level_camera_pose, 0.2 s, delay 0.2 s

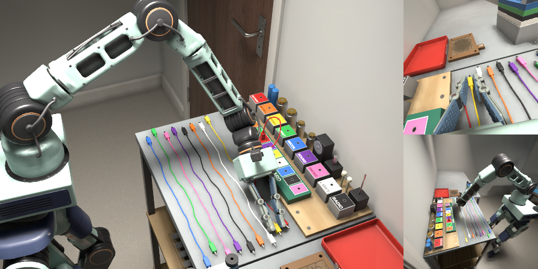R 184 985 761, 30 58 -76, -93 -1 -38, 17. Base. Camera 1009, 0 67 74, 100 0 0
R546746440530558424407499462017 B500500500

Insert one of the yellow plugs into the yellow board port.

R546746440530558424407499462000
